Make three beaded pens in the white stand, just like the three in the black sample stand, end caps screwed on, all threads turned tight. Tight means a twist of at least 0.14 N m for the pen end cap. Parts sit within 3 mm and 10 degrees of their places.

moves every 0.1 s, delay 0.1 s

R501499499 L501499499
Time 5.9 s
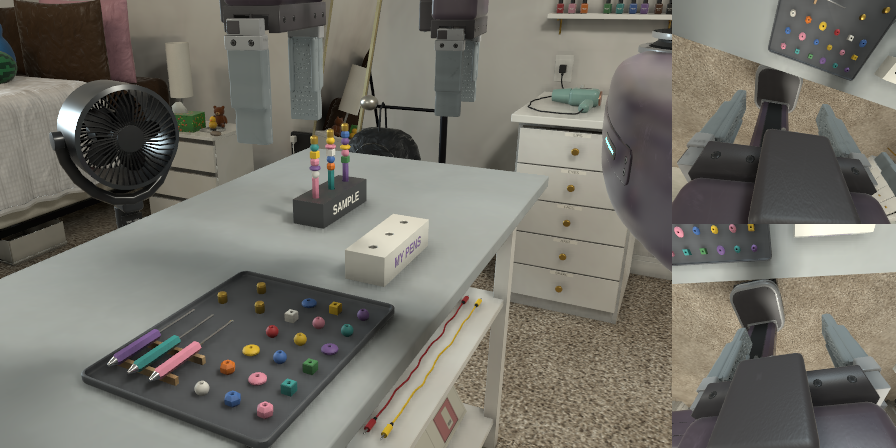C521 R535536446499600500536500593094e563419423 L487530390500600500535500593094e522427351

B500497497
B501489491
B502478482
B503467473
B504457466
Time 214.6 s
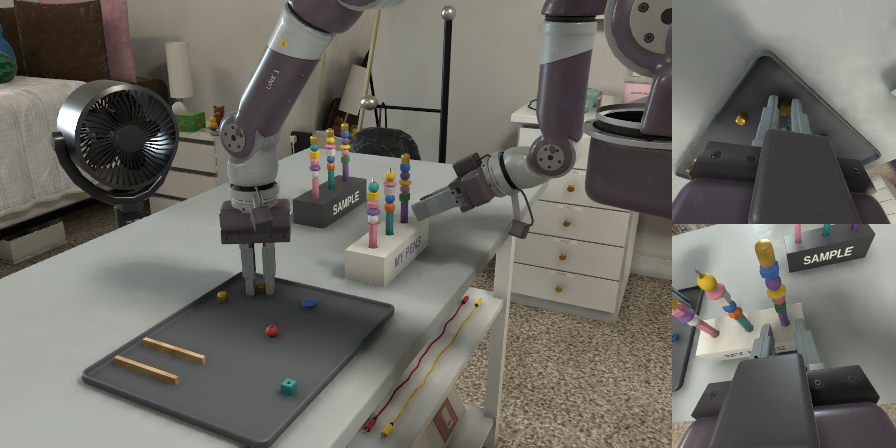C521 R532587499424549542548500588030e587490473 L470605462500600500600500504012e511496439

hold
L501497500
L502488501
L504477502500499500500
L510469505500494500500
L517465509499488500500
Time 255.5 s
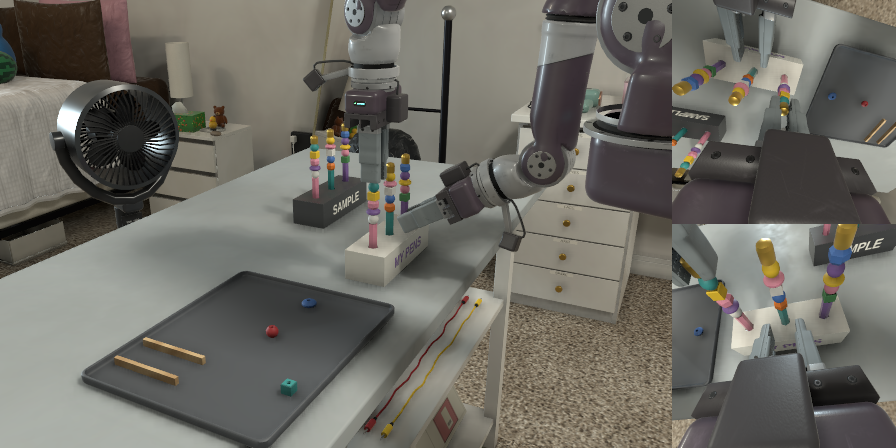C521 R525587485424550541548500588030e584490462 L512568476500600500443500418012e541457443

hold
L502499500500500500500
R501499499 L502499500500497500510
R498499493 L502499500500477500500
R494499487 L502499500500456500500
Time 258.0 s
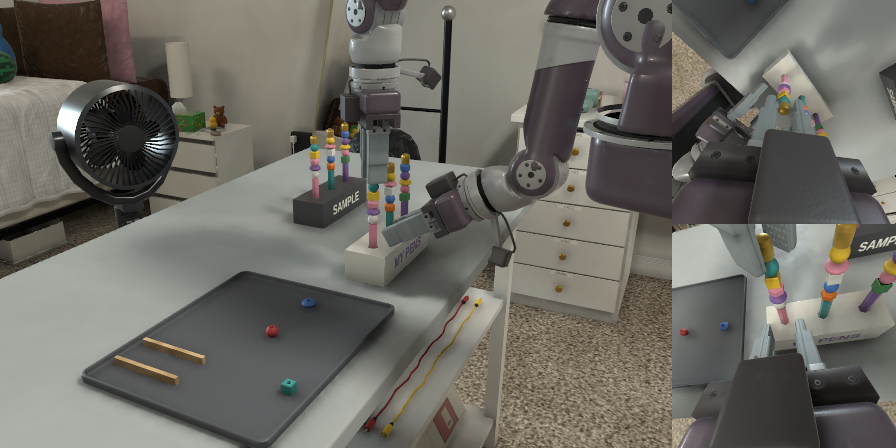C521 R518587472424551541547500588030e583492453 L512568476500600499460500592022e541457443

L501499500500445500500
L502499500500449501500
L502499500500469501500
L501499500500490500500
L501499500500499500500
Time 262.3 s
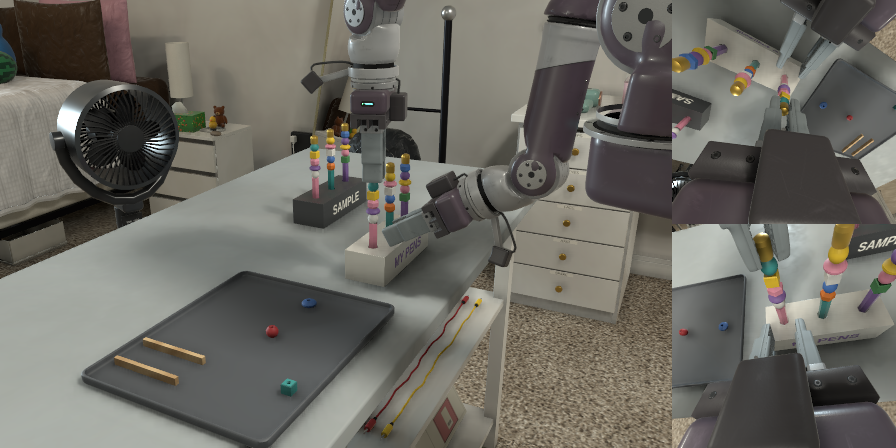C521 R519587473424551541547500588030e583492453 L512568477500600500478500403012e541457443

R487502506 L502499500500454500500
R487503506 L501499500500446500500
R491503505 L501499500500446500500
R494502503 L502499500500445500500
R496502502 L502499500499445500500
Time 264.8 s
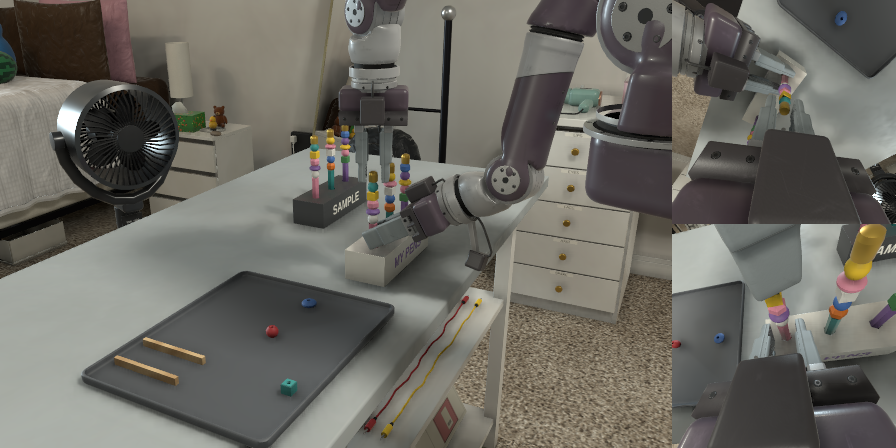C521 R512590476424550541547500588030e580496456 L512568477500600500400500497022e541457443

hold
R501499500500500501470 L502499500500501500478
hold
R502499500500500500500 L501499499
R501499499
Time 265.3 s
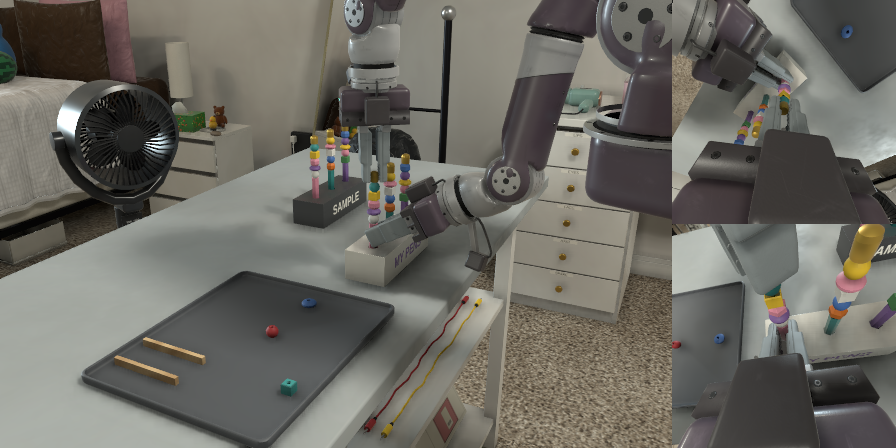C521 R512590476423549541548500588011e580496456 L512568477501600500400501494012e541457443

L501499500500504500500
L501499500500523500500
L501499500500543501500
L501499500500552500500
L501499500500555500500
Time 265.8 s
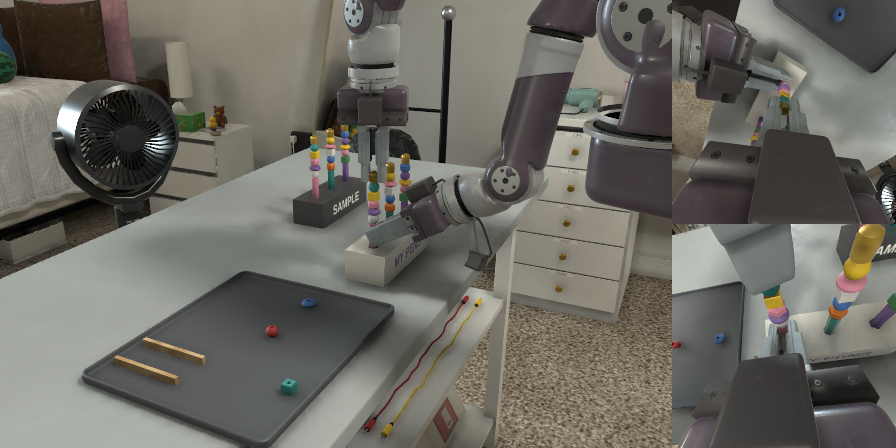C521 R512590476423549542548500588011e580496456 L512568476500600499407500538012e541457443

L500499500501554500500
L501499500501554500500
L501499500500555500500
L501499501500554500500
L501499501500555500500
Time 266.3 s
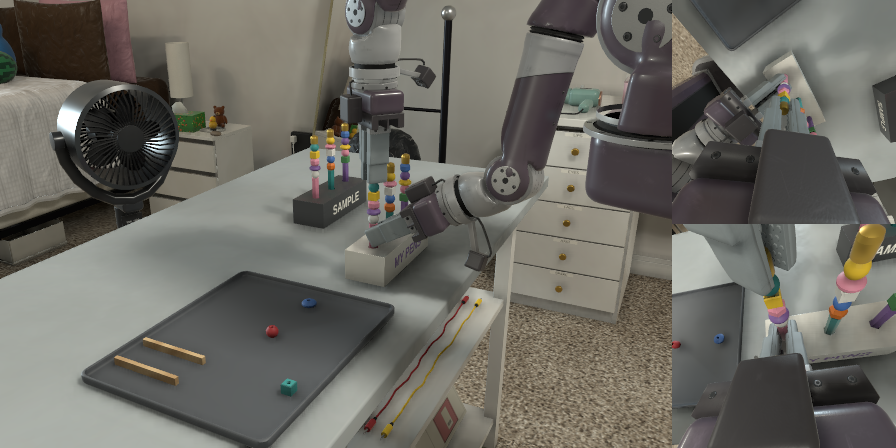C521 R512590476424549542548500588011e580496456 L512568476500600499486500599012e541457443

L501499500501554500500
L501499500501554499500
L501499500500554500500
L501499501500554500500
L501499501500554500500
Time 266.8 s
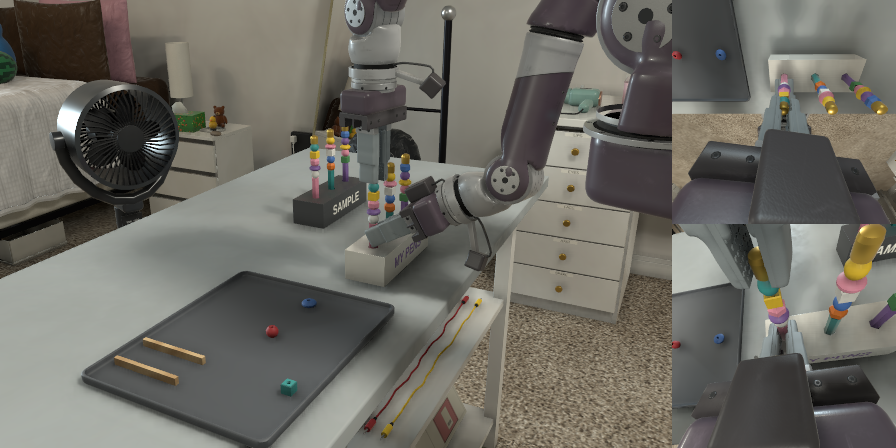C521 R512590476424550541548500588011e580496456 L512568476499600500579500562012e541457443

L501499501501554500500
L501499500501555499500
L501499500500555500500
L501499501500554500500
L502499501500555500500
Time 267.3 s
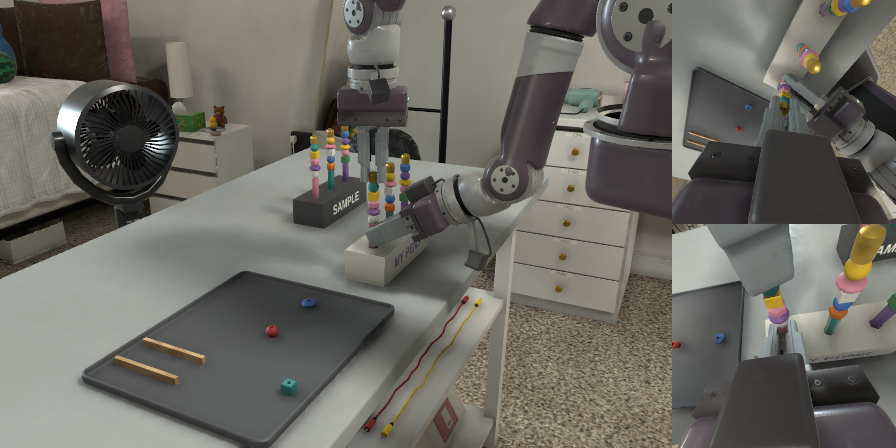C521 R512590476424550541548500588011e580496456 L512568476500600500593500464012e541457443

L502499500501554500500
L502499500501554499500
L501499500500551499500
L501499500500531500500
hold
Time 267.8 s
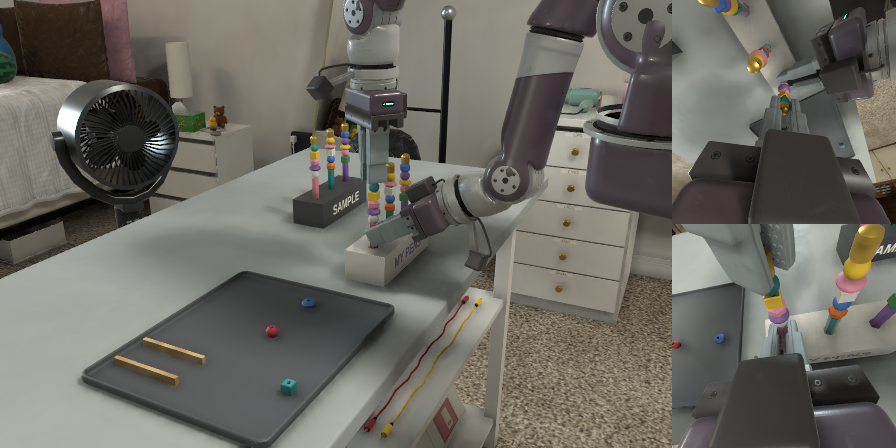C521 R512590476424550541548500588011e580496456 L512568476501600500523500403012e541457443

hold
L501499500500500500500
hold
L502499501500496500510
L502499500500477500500
L501499500500457500500
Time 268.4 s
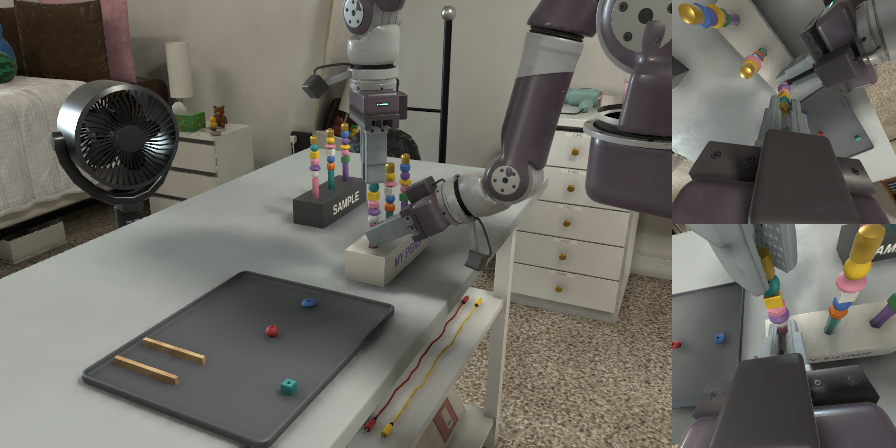C521 R512590476423549541548500588011e580496456 L512568477500600500526500404022e541457443

L501499500500448500500
L501499500500445500500
L501499499499445501500
L501499499499445501500
L502499500500446500500
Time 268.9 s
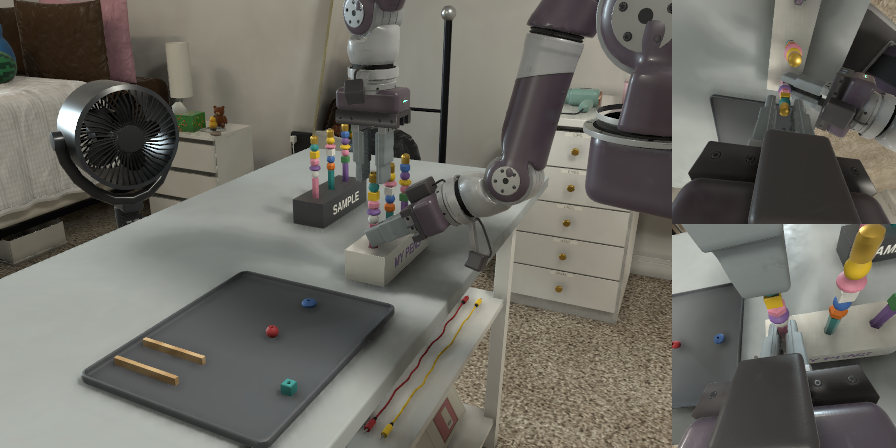C521 R512590476423549542548500588011e580496456 L512568477500600500595500470022e541457443

L502499500500445500500
L501499500500445500500
L501499500500446500500
L501499499500445500500
L501499499500446500500
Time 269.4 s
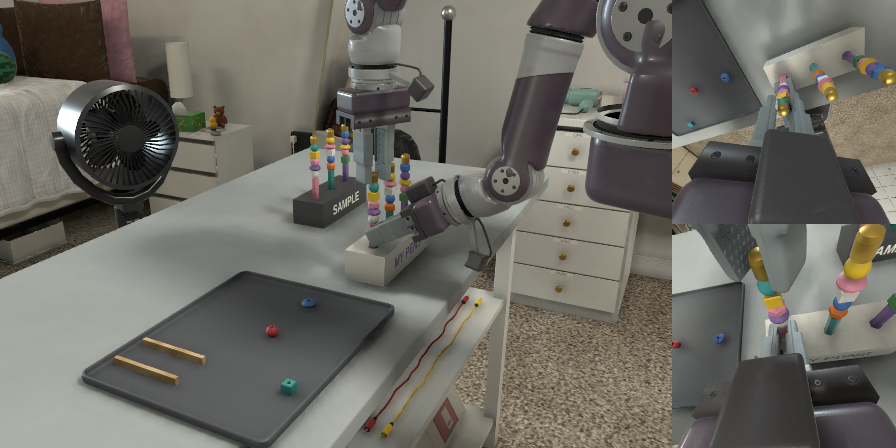C521 R512590476423549541548500588011e580496456 L512568477500600500574500567022e541457443

L501499500500446501500
L501499500499445501500
L502499500500446500500
L502499500500446500500
L501499499500445500500
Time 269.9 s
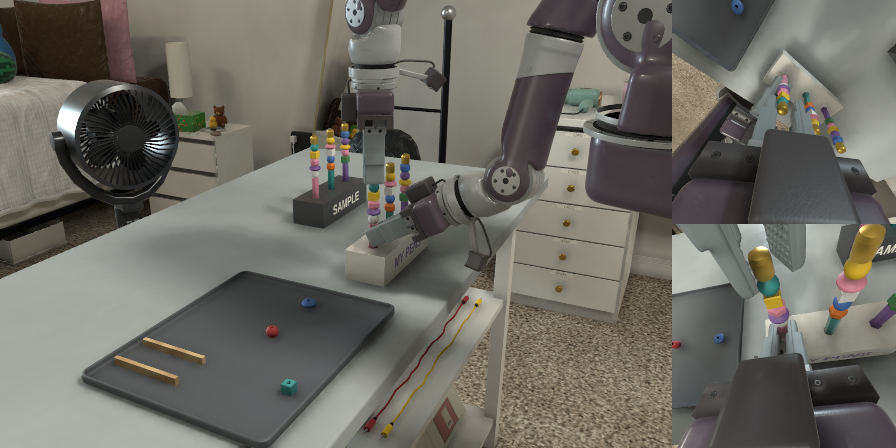C521 R512590476423549541548500588011e580496456 L512568477500600500480500598022e541457443

L501499500500445501500
L501499500500446501500
L501499500500446500500
L501499499500445500500
L502499500500449501500
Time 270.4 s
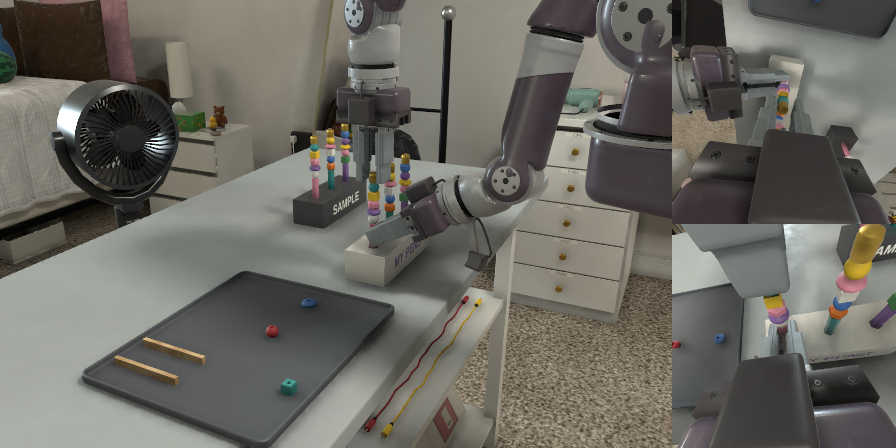C521 R512590476423549541548500588011e580496456 L512568477500600500405501531022e541457443

L502499500500469501500
L501499500500490500500
hold
L501499500500500500478
hold
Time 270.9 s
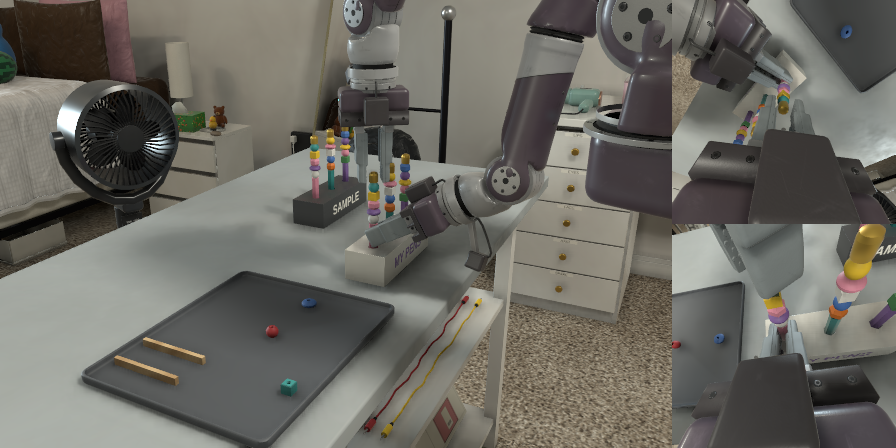C521 R512590476423549541548500588011e580496456 L512568477500600500400500493022e541457443

hold
hold
L501499500500504500500
L501499500500523500500
L501499500500544500500
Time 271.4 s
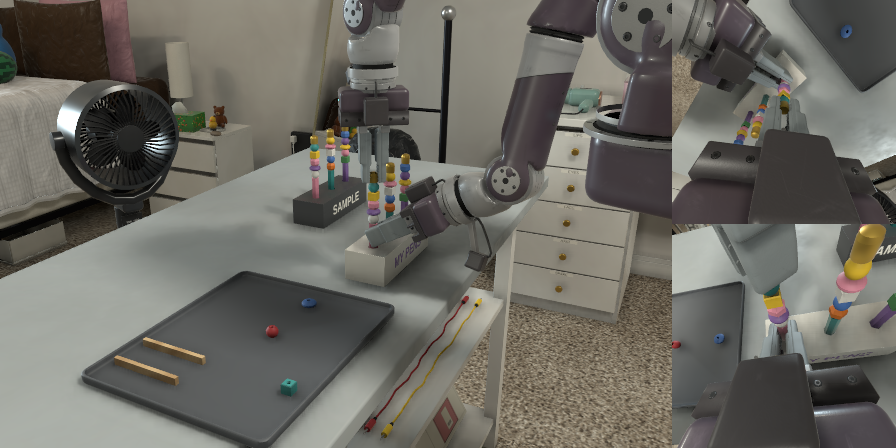C521 R512590476424549541548500588011e580496456 L512568477501600499400501500012e541457443

L501499500500553500500
L501498500501554500500
L501498500501554500500
L500499500500554500500
L500499500500554500500
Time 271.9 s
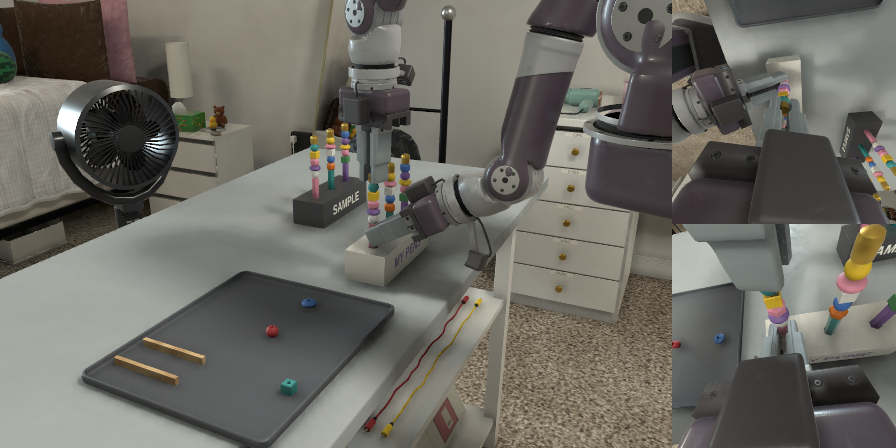C521 R511590476424550541548500588011e580496456 L512568476500600500447500585012e541457443

L500498500500555500500
L501498501500555500500
L501498501500554500500
L500498501500554500500
L500498501501554499500
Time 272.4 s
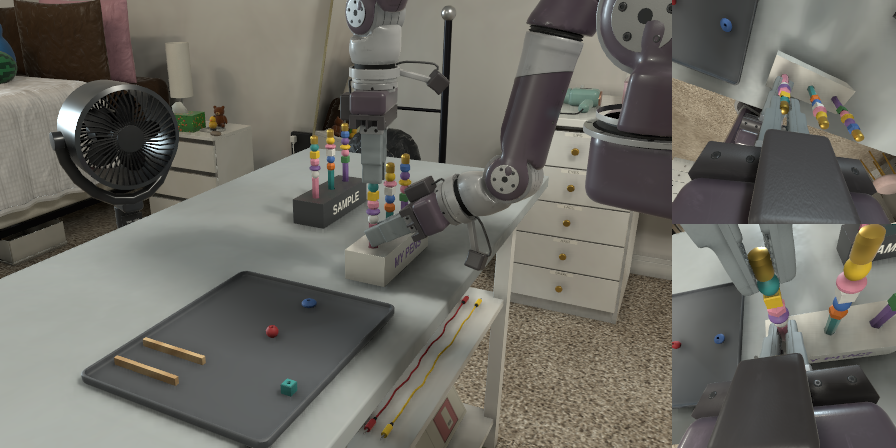C521 R511590476424550541548500588011e580496456 L512568476499600500546501589012e541457443

L501498501501555499500
L501498501500555500500
L501498501500554500500
L501498501501554500500
L501498501501554500500
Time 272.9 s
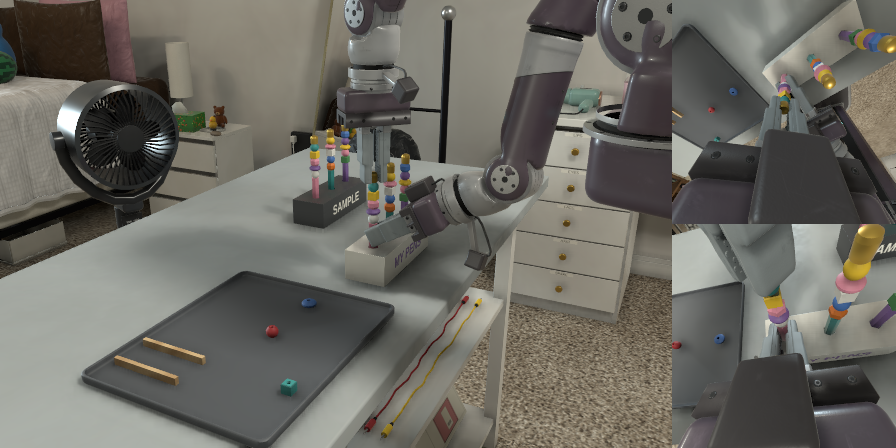C521 R511590476424550541548501588011e580496456 L512568476500600500599500514012e541457443

L501498501500553500500
L502498501500554500500
L502498501501554500500
L502498501501554500500
L502498501500554500500
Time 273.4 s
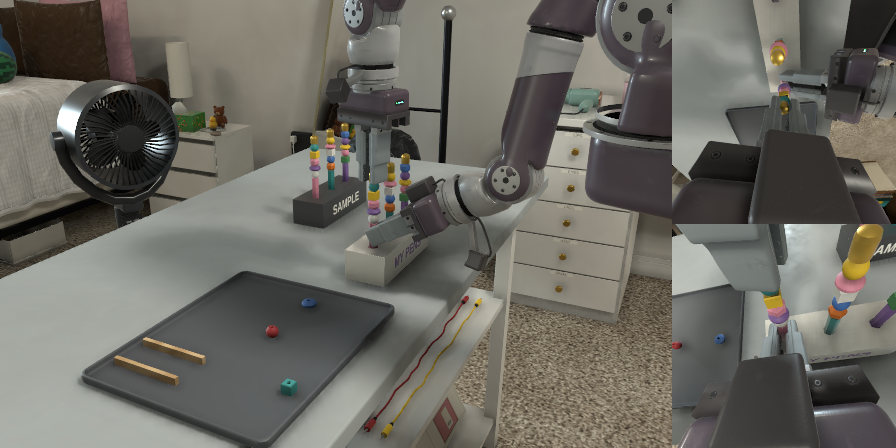C521 R512589476423549541548501588011e580496456 L512568476500600500554500416012e541457443

L502498501500554500500
L502498501500551499500
L502498500500532499500
hold
hold
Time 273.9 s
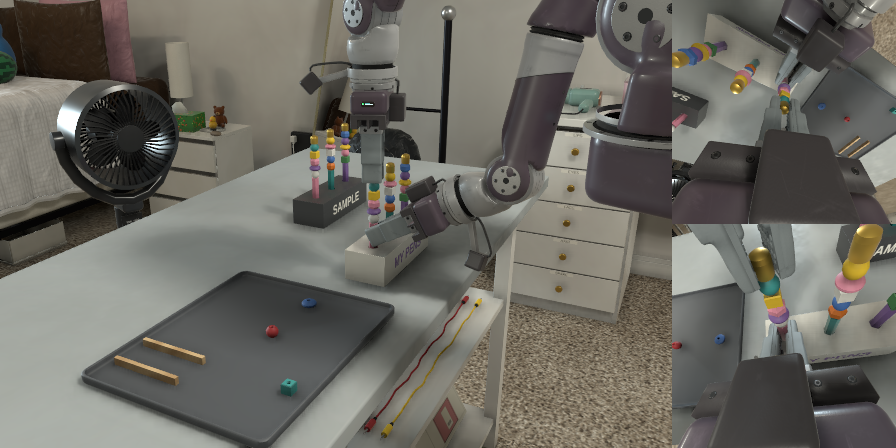C521 R512589476423549541548500588011e580496456 L512568477500600500478500403012e541457443

L502499500500500500500
hold
L502498500500496500510
L502498500500477500500
L502499500500456500500
L501499500500448500500
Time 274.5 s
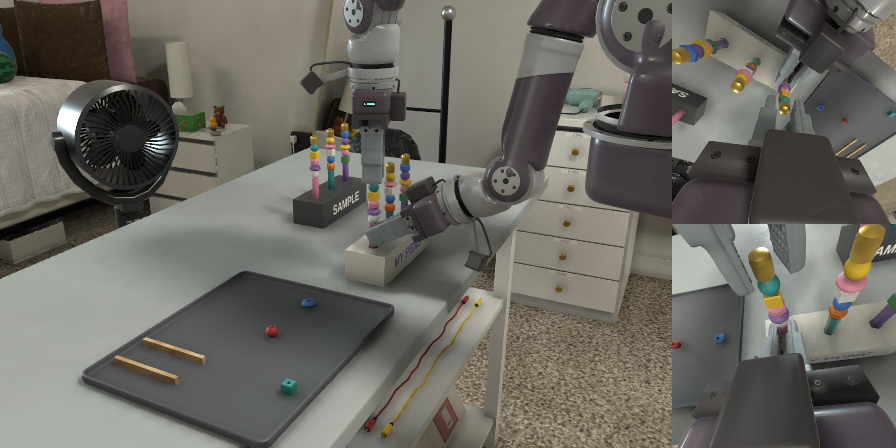C521 R512590476423549542548500588011e580496455 L512568477500600500501500400022e541457443

L501499500500446500500
L501499500500446500500
L501499500499446500500
L501499500499445500500
L502499500500447501500
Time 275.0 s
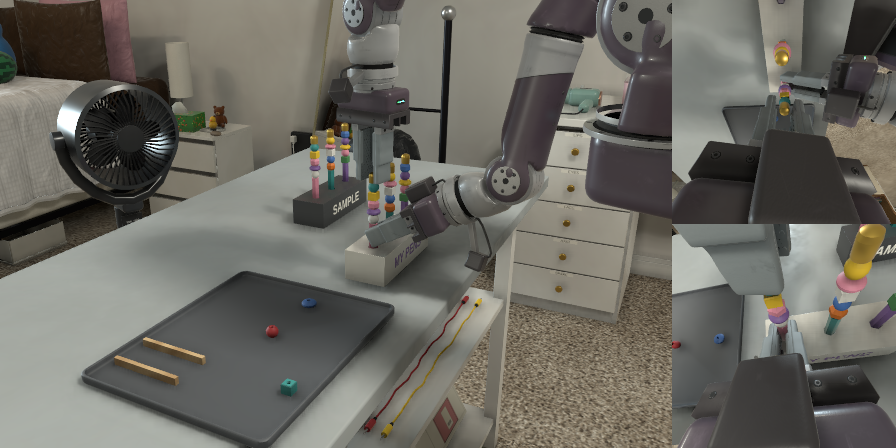C521 R512590476423549542548500588011e580496455 L512568477501600500587500451022e541457443

L502499499500447501500
L501499499500446500500
L501499500500445500500
L501499500500446500500
L501499500500447500500
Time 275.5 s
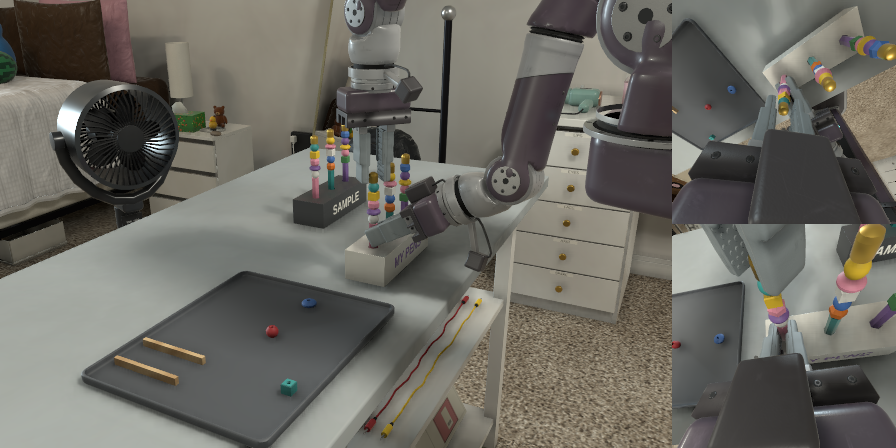C521 R512590476423549542548500588011e580496456 L512568477500600501587500549022e541456443

L501499500500447500500
L501499500499446500500
L502499499499445500500
L502499499500446501500
L501499500500447501500
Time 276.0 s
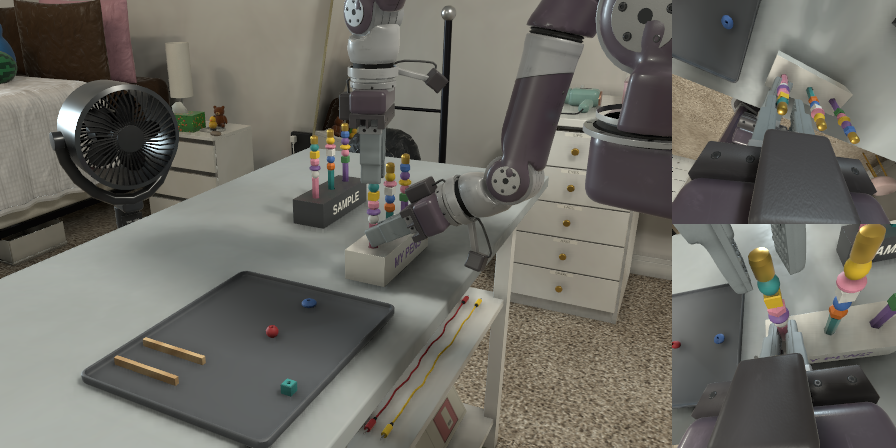C521 R512590476423549541548500588011e580496455 L512568477500600499503501600022e541457443

L501499500500446500500
L501499500500450500500
L501499500500468501500
hold
hold
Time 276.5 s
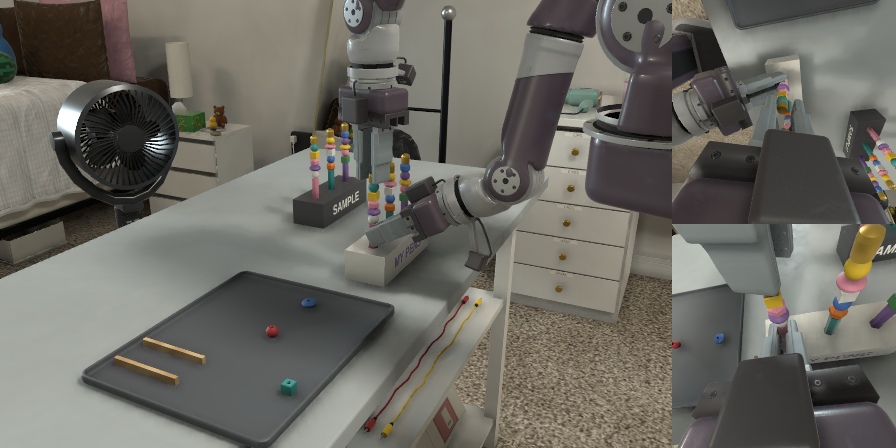C521 R512590476423549542548500588011e580496455 L512568477500600499430500572022e541457443

L502499499500500500478
hold
hold
hold
L501499500500504500500
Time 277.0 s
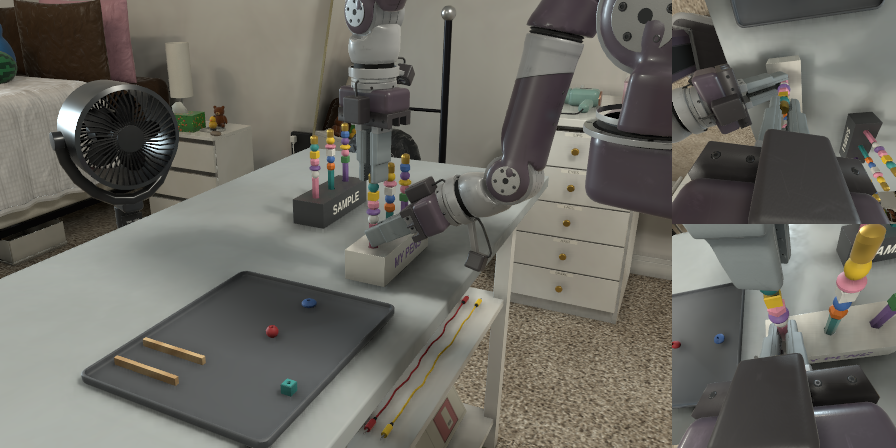C521 R512590476423549541548500588011e580496456 L512568476500600499430500572012e541457443

L501499500500523500500
L501499500501543500500
L501499500501552500500
L501499500500552500500
L501499501500552500500
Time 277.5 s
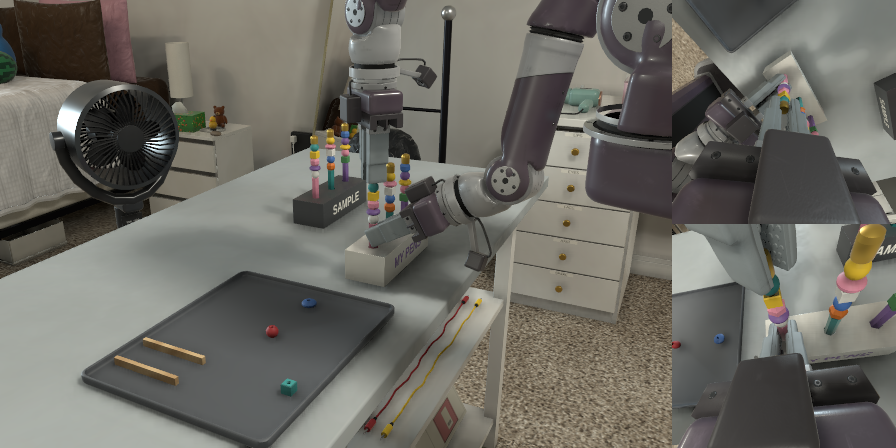C521 R511590476424549542548500588011e580496456 L512568476500600500488500599012e541457443

L501499501500553500500
L501499501500553500500
L501499501500554500500
L501499501501553499500
L501499501501553499500
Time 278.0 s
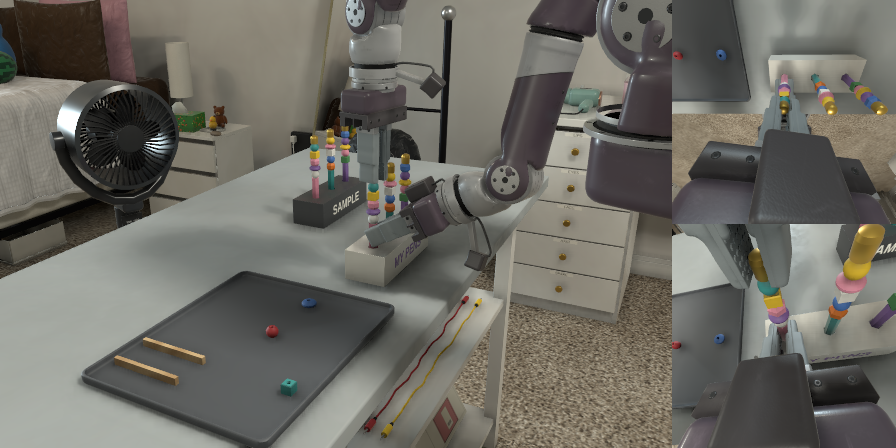C521 R512590476424550541548500588011e580496456 L512568476499600500571501570012e541457443

L501499500500553500500
L502499501500551500500
L502499501500538500500
L502499500501525500500
L501499500501519500500
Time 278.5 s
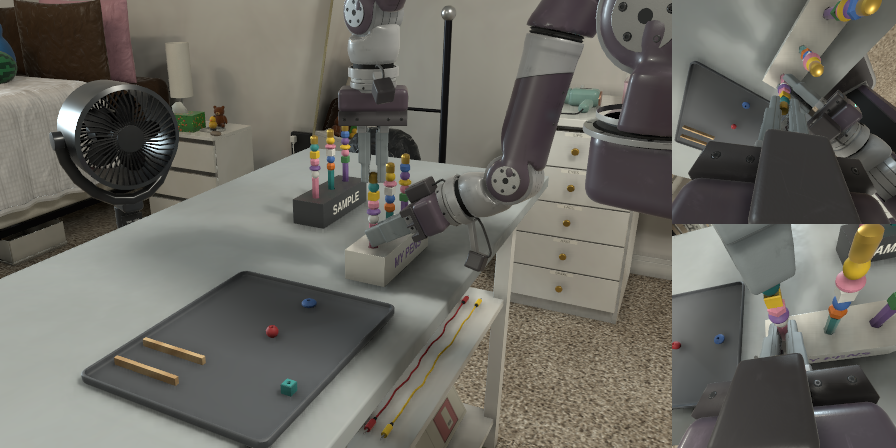C521 R512590476424549542548500588011e580496456 L512568477500600500598500482012e541457443

L501499500500518500500
R501499500500500500500 L501499500500495500500
hold
hold
hold
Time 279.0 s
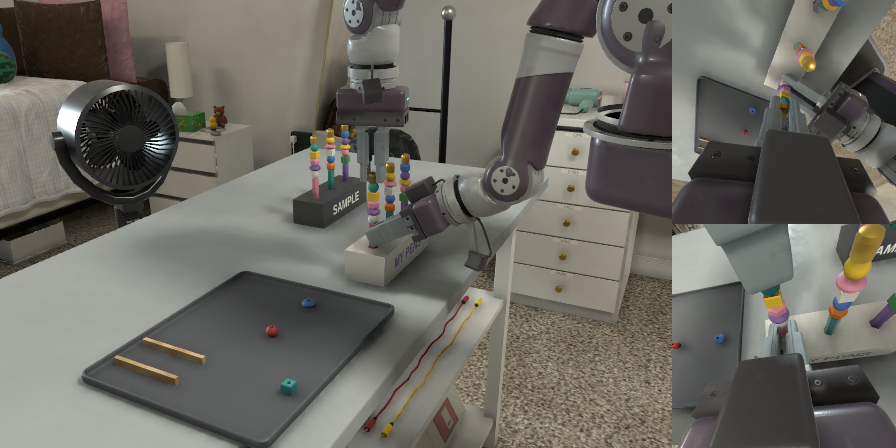C521 R512590476424549542548500588011e580496456 L512568477500600500597500475012e541457443

hold
hold
L502499500500514500500
L502499500500528500500
L502499500500533500500
L501499500500531500500
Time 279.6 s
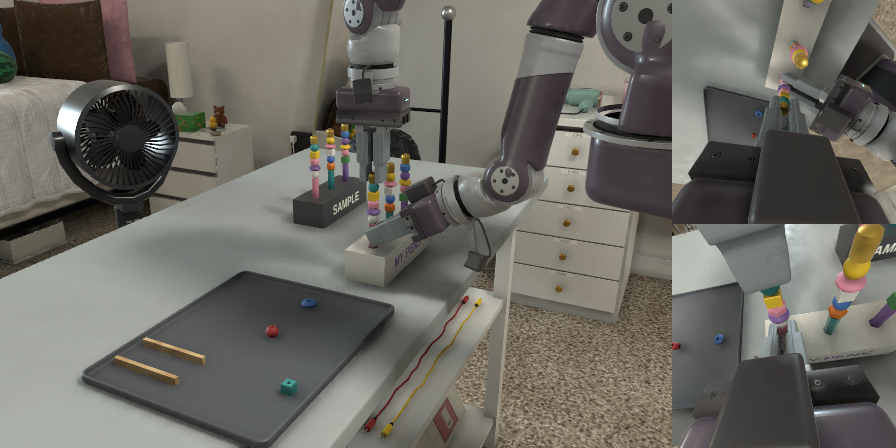C521 R512590476424549542549500587011e580496455 L512568477500600500587500451012e541457443

L501499500500519500500
hold
hold
L502499500500501500500
hold
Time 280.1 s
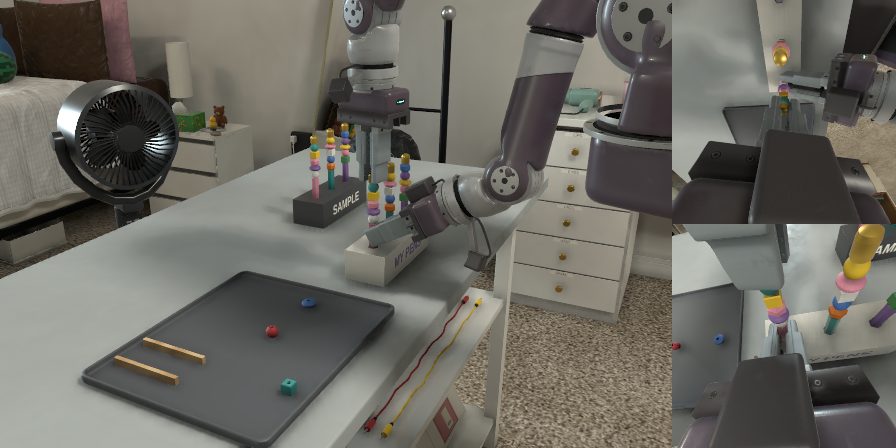C521 R512590476424549542548500587011e580496455 L512568477501600500573500432012e541457443

hold
R501499500500499500519 L501499500500500500513
hold
hold
hold
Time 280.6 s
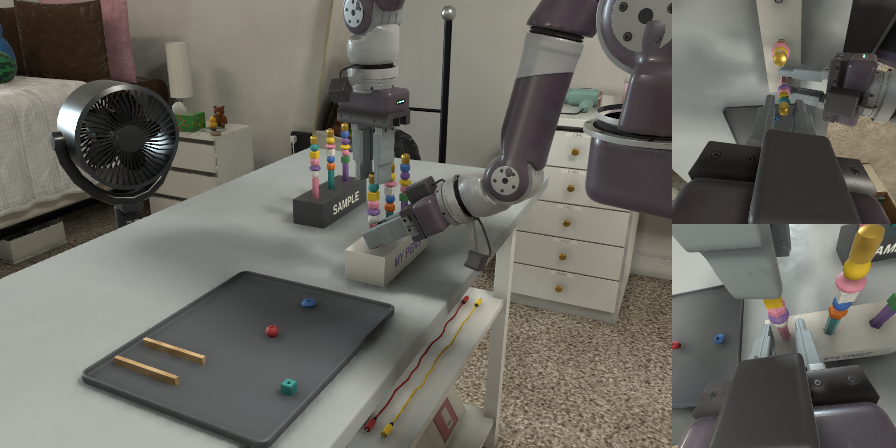C521 R511590476424549542548500588030e580496456 L512568477501600500573500432025e541457443

R503498499 L502496500
R511496495 L502486499
R519493493 L499475497
R523489498 L491467488
R524487506 L484464479
R526484517 L480466474500500500500
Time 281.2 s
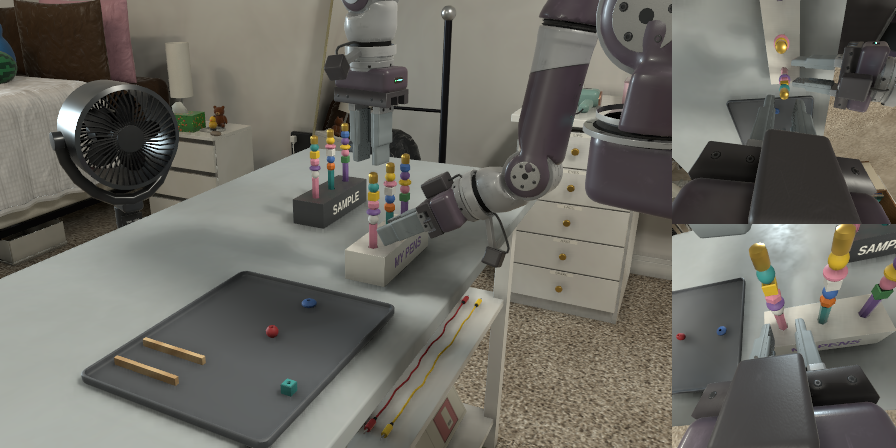C521 R519586475423549541547500588030e584490455 L509557473500600500573500432025e543449435

R527483526 L479470475
R527482530 L485478481
R528482531 L491486488
R528482530 L496492494
R525483527
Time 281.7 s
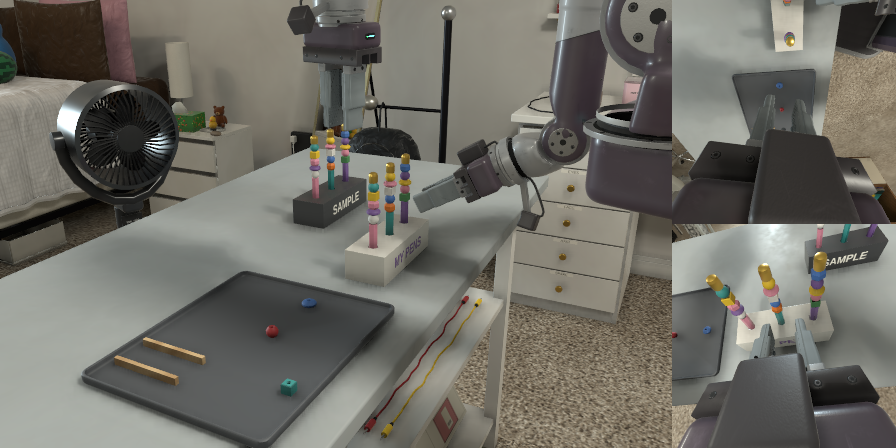C521 R534577489423550541547500588030e591479466 L500544463501600501573500432025e543445428

R520487522
R514491515
R506495507
hold
R501499500
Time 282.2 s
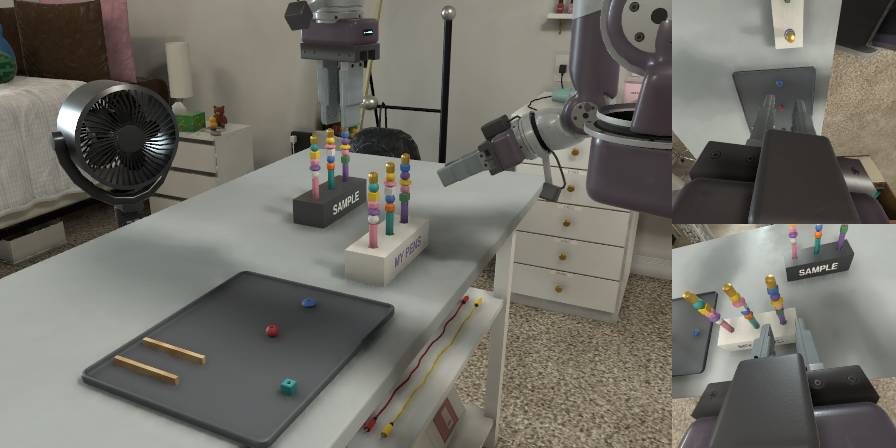C521 R542572497423549541547500588030e594475472 L500544463500600500573500432025e543445428

hold
hold
hold
hold
hold
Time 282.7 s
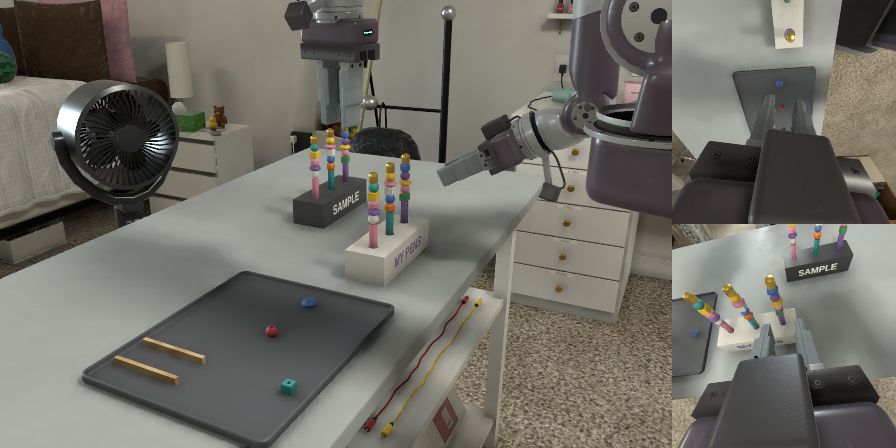C521 R542572497424549542548500588030e594475472 L500544463500600500573500432025e543445428

hold
hold
hold
hold
hold
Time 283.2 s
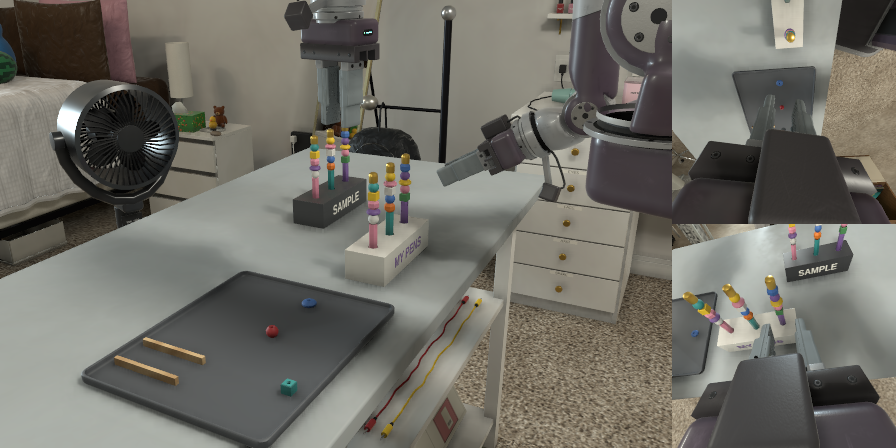C521 R542572497424549542548500588030e594475472 L500544463500600500573500432025e543445428

done
